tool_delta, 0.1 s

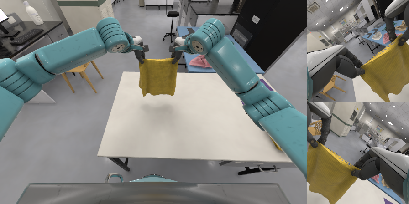R 96 295 485, -18 95 25, -4 -26 97, 3, tips 16 34 125, 22 50 126, 6 53 125. L -52 295 489, 20 95 24, -9 26 -96, 3, tips 16 -32 125, 21 -50 126, 9 -51 125. Base. Head 0 52. Camera 1448, 0 79 62, 100 0 0

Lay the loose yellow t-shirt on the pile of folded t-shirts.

R500500500500500500497t504536483i496475487m499489494 L500500500500500500497t504462482i497524488m496512494 B496458500 E499500
